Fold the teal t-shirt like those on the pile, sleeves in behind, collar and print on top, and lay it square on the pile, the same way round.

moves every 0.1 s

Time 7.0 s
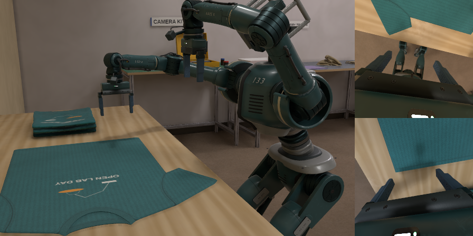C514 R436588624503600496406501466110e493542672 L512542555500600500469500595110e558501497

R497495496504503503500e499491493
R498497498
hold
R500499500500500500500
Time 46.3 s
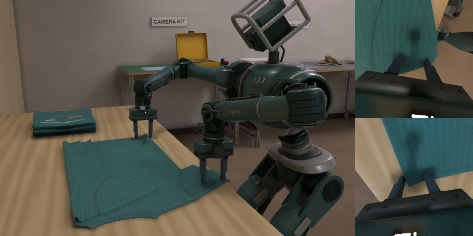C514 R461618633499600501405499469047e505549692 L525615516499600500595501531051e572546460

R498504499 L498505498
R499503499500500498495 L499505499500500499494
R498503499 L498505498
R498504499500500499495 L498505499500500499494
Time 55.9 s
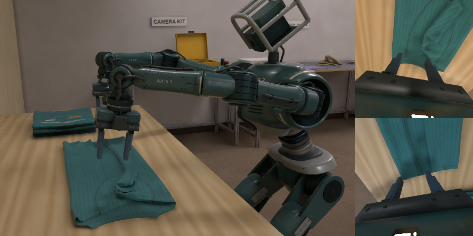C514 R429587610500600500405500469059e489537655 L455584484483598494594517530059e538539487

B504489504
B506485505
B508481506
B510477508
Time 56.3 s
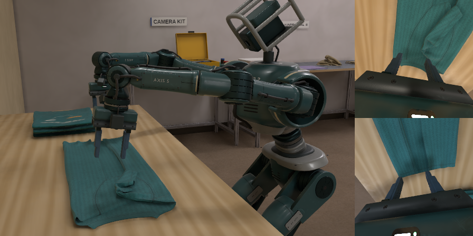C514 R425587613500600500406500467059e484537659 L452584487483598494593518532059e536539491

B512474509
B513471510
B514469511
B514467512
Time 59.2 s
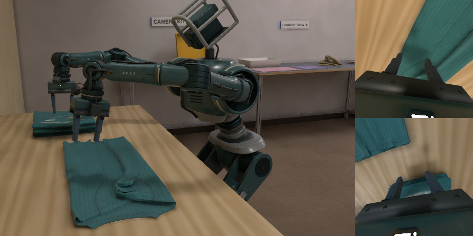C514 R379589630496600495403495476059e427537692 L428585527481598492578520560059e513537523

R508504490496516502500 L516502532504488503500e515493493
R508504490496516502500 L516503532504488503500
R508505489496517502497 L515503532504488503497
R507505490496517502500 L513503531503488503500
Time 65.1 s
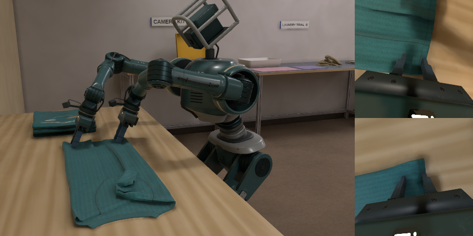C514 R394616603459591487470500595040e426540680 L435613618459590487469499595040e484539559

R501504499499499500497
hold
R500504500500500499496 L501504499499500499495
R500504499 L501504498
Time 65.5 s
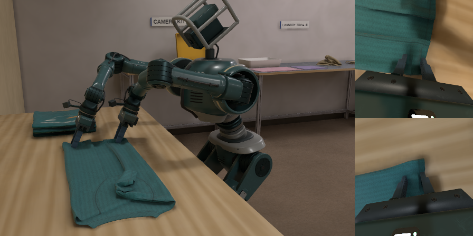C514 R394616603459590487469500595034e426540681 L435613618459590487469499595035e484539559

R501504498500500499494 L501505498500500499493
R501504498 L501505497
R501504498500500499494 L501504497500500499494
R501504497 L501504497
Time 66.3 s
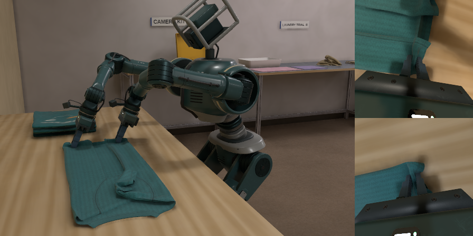C514 R394616601459590487469500595013e426541679 L436614616459590487469499595012e485538558

R502504496500499499496 L501504495499500499496
R501504496 L502504494
R501504495 L502504494
R502504495 L502504494500500499500
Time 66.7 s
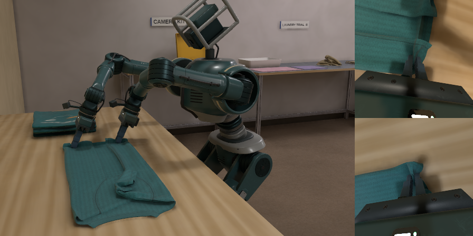C514 R395616600459590487469500595009e426541677 L437614615459590487469500595009e485537557

R502504495 L502504494
hold
hold
hold
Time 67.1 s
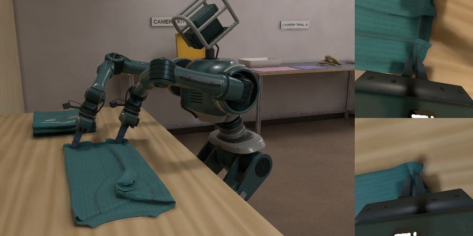C514 R395616599459590487469500595009e426541676 L437614614459590488469499595009e486537556

R501497498 L501497497
R502490497 L501490495
R502484496500500500495 L501484495
R502481496 L502482497
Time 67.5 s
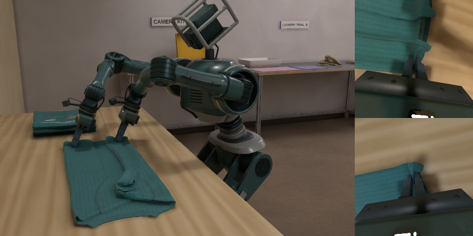C514 R396612597460591487469500595007e426539676 L437610612460591487469500595009e487535554

R502482496e503489497 L502483496
R501483495 L501483495
R502483494 L502483494
R503483494 L502483494
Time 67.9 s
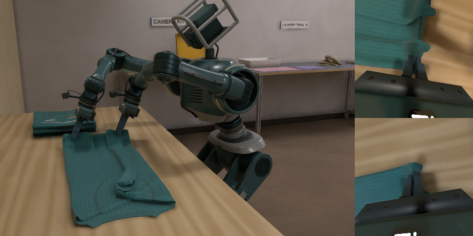C514 R396604595460591487469500595005e428535675 L438602610460591487469500595009e490531551

R503483494501500500500 L502482494501500500500
R503483494 L503483494
R503483493502500501500 L503483493502500500500e510490492
R503482492502500501500 L503483492502499501500
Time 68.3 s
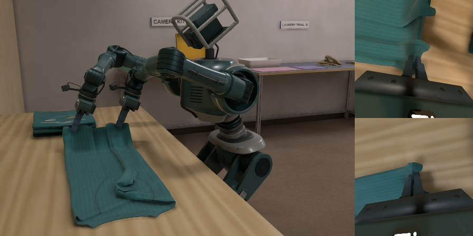C514 R398597593459591488469498595005e429532672 L439594607460591489469498595009e494527548

R503482491502500501500 L503482491502500501500
R504483490502500501500 L503482490502500500500
R504482489502500501500 L504482489502500500500
R505482489 L505483489
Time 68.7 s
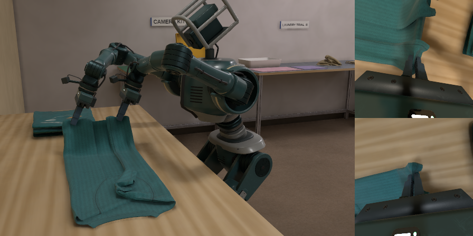C514 R399588588458590491469495595005e432529667 L441586603459591492469495595009e499525542

R505483488502500500500 L505483488502500501500
R505483488502500501500 L504482488
R506482487502500501500 L505482487502500500500
R505483488 L505483488502500500500
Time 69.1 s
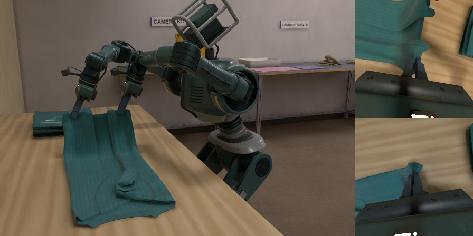C514 R402581583458590494469492595005e435526661 L443578597458590494469492595009e505523537

R503490492501500500500 L503490492
hold
hold
hold
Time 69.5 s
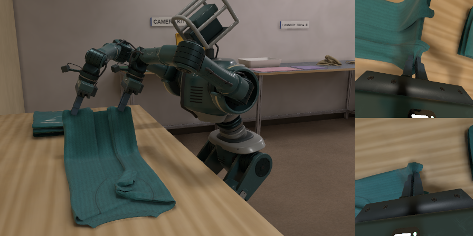C514 R402578581458590494469492595005e437525658 L444576595458590495470491595009e507523535

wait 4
B500501500
B501504500
B501507500
R500500499 B502511500
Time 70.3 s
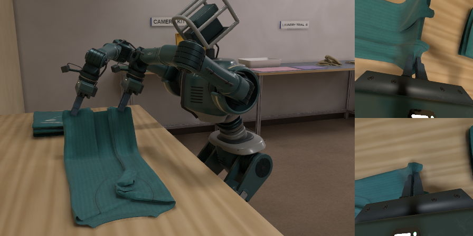C514 R403578579458590494469492595005e437525657 L444576594458590495469491595009e508523533

B502514500
B503518500
B504521500
B504523500
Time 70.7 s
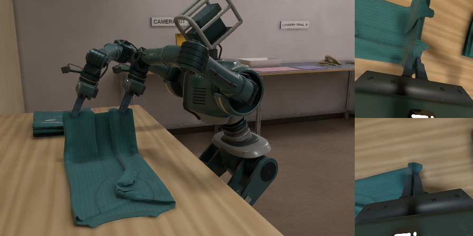C514 R405578572458590494469492595005e439525649 L447576586458590495469491595009e510523526

B505526500
B505529500
B505531500
B506533500
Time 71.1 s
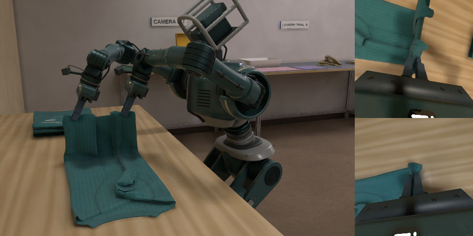C514 R409578560458590494469492595005e443525637 L451576574458590495469491595009e514523514

L500499500 B506534500
B506536500
B507537500
B507538500
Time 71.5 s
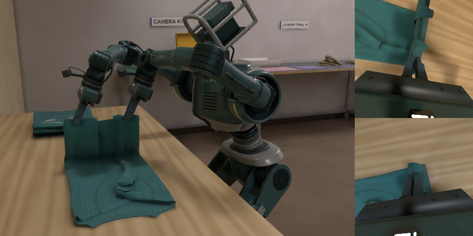C514 R414578544458590494469492595005e448525622 L456575559458590495469491595009e519523499

B507538500
B507538500
B506538500
B506537500
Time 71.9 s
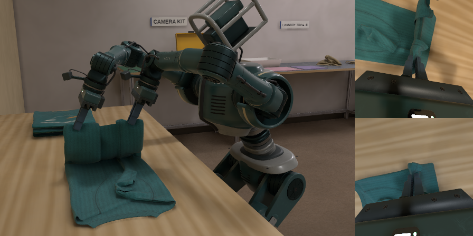C514 R419578528458590494469492595005e453525606 L461576542458590495469491595009e524523482

B506536500
B507535500
B506534500
B506532500
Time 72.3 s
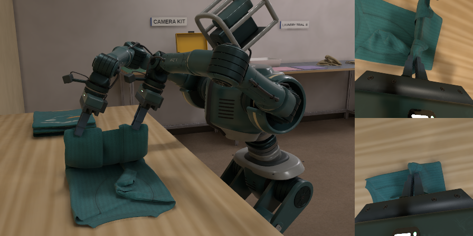C514 R424578513458590494469491595005e458525590 L466576527458590495469491595009e529523467

B505530500
B505527500
B504525500
B504522500
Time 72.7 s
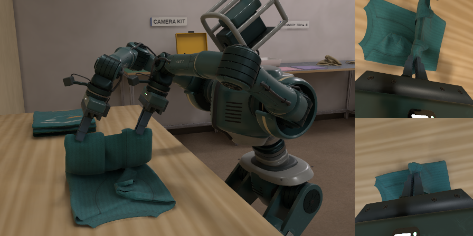C514 R428578501458590494469491595005e462525578 L469576515458590495469491595009e533523455

B503519500
B503515500
B502512500
B502509500
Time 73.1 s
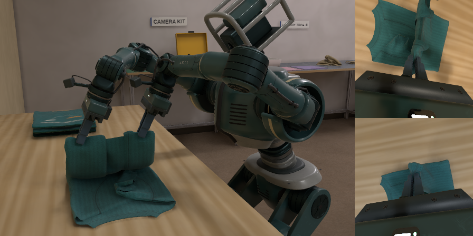C514 R430578494458590494469491595005e464525572 L472576508458590495469491595009e535523448

B501505500
hold
hold
hold
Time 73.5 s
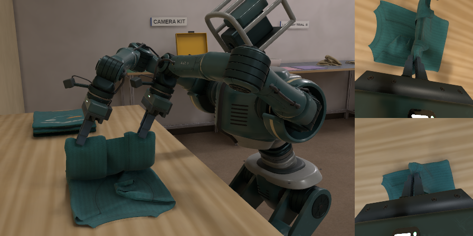C514 R430578493458590494469492595005e465525570 L472575507458590495469491595009e535523447

hold
hold
hold
R502506496501500500500 L502506496501500500500
R504512491502500501500 L504512491502500501500
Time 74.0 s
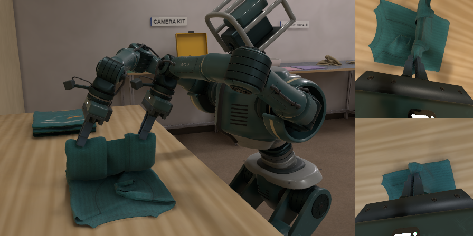C514 R431580492458590495469491595005e465526569 L472577506457590495469490595009e536523446

R505514489503500501500 L505514489503500501500
R505513490503500501500 L505514490503500501500
R504514491503500501500 L505514491503500501500
R504514490502500501500 L505514491503500501500
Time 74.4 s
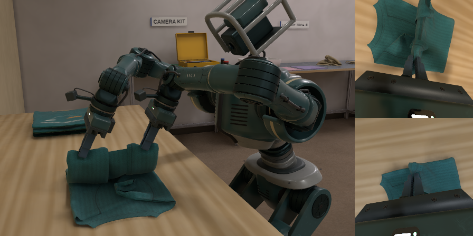C514 R433586487456590499469486594005e467529563 L474583502456590499470486594009e540528440

R504513490502500501500 L505514490
R503513491503500501500 L505513490502500501500
R504514491503500501500 L505513491503500501500
R504514491502500501500 L504513491503500501500
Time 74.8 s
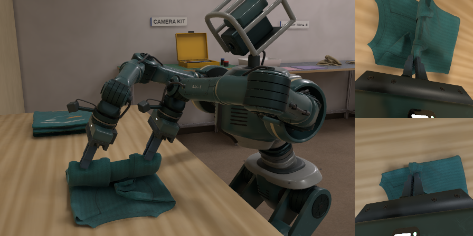C514 R435592483455589503470482594005e469533556 L476589497455589503470482594009e544533435

R504514491502500501500 L504514492503500500500
R503513491503500501500 L503514492503500500500
R503513492503500501500 L504514491502500501500
R503514492503500501500 L504513491502500501500e511507492
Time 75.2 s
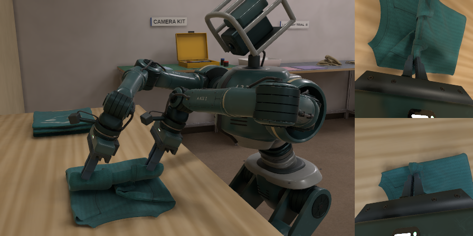C514 R436598479454588506470478593004e472538550 L478596493454588506470478593009e548538431

R503514492502499501500 L503513492503500501500e511507493
R503514492502499501500 L503513493503500501500
R503513493503500501500 L504514492502500501500
R503513493503500501500 L504513492502500501500
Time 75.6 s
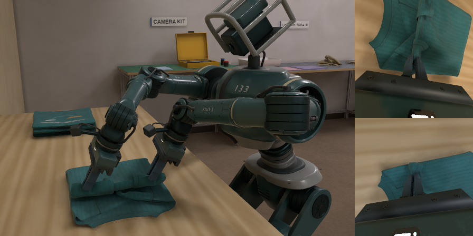C514 R437604476453587510470473592004e476543544 L479601490452587509470474592009e552542428

R503513492502500501500 L503513493503500501500
R503513493502500501500 L503512493503500501500
R502508496 L502508496
hold
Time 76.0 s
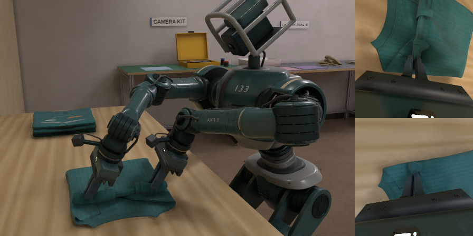C514 R438608473452587512470471591004e480548540 L480606487451587512471471591009e556546426

hold
hold
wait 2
R500501499 L501501497499500499500
R500501498499500499500 L503501495498500499500
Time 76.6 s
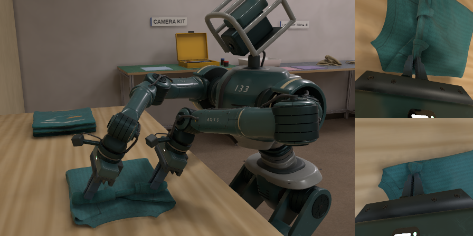C514 R438608473452587512470471591004e480548540 L480606487452587512470472591009e556546426

R500502498498500499500 L504502494498500499500
R500502499497500500500 L504502494498500499500
hold
hold
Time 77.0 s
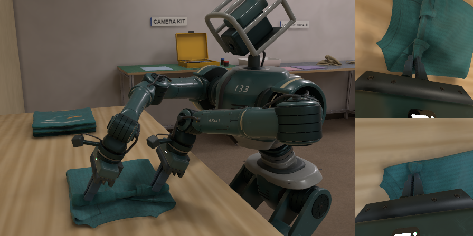C514 R438609473452587509470474592004e479548541 L482606485453588509470474592009e557546425

hold
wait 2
R501500497498500499510 L501500497498500500505
R502500494496500498522 L502500494496500499518
R503500492495500498500 L503500492495500498500
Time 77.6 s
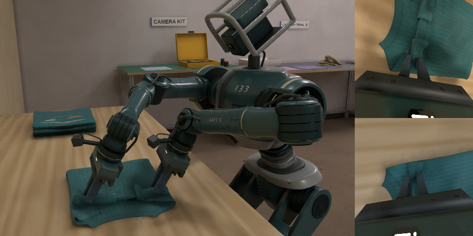C514 R439609472453588506470477593021e479548541 L482606484453588507470477593022e557545425

R503500491495500498519 L503500492495500498518
R503500491495500498500 L503500492495500498500
R503500491495500498500 L503500491494500498500
R504500490494500498500 L503499489494500498500
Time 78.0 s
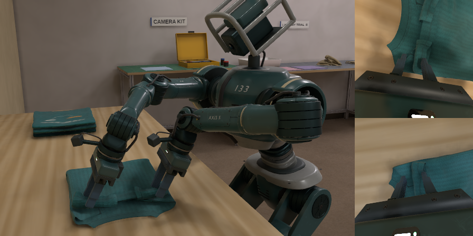C514 R440609468456590500469485594040e479548541 L483606480456590499469486594040e557544426

R504500488494500498500 L504499487494500498500
R505500486494500498500 L505500486494500498500e504492500
R506500484493500498500 L505500485493500498500e503494500
R505499485493500498500 L505499485493500498500e503496500
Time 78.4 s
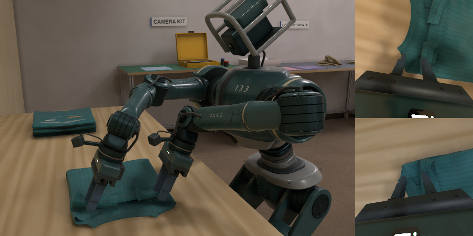C514 R442609461459591491469496595040e480549540 L485606474458590491469496595040e559542426

R504499486493500498500 L505500486494500498500
R504499489493500498500 L504499489494500498500
R503498493494500498505 L502498493494500498505
R500493497 L500494497496500499500
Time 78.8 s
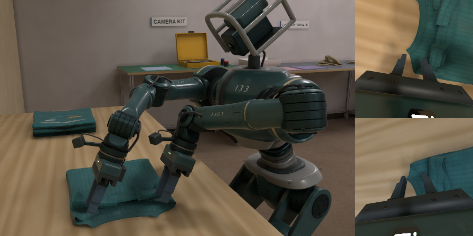C514 R444608457461590482469506595045e479549540 L487606469461590482469505595040e559540426

R499488500499500500505 L500489500499500499510
R500482501501500500500 L500482502
R500478503501500500505 L498477503501500500506
R499477503 L498477504
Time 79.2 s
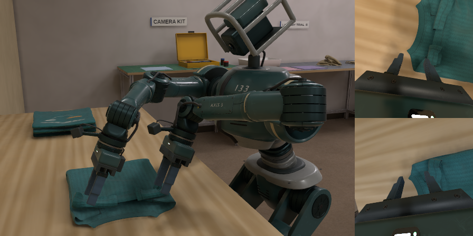C514 R444601457462590482469506595055e479546541 L487598470462591482469506595056e560537427

R498479504501500500504 L498480504501500501503
R498484506 L497484506
R497488509501500501504 L497488509501500500504
R495489514501500501500 L495489515e489488508
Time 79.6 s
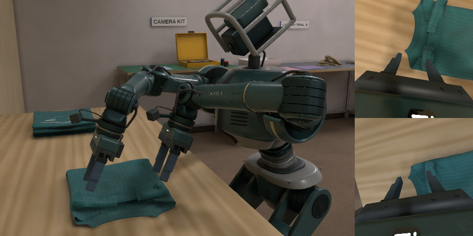C514 R443593460461590483469505595063e478541543 L486591473461591483470504595063e559534428

R494489518501500500503 L493489519501500501504
R492490523501500500500 L492490523
R490491526502500501504 L491491527501499500503
R489492531 L490492532
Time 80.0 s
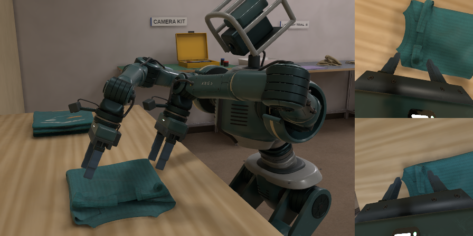C514 R439589469460590484469503595070e471535552 L483587483461591484469503595069e551529433

R488492534501500500504 L489492535501500501504
R486493537501500500500 L487493538e471489524
R486495539501500500503 L487495540501500500504e470489528
R485497542502500500500 L486497544501500500500e469491531
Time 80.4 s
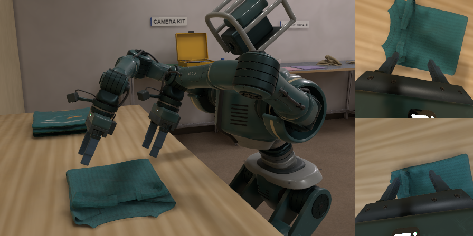C514 R434586486460590485469502595076e463530568 L477584499460591485469502595077e538525444

R485498541 L486498543501500501500e471494531
R491499526 L491499526e483497519
L497500508e496499505
R500500499
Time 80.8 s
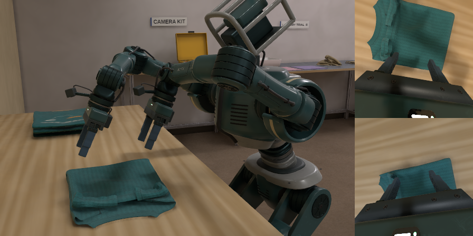C514 R430586497460591486469500595077e460529579 L474583511460591486469501595077e530523453

hold
hold
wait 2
L500500499
hold
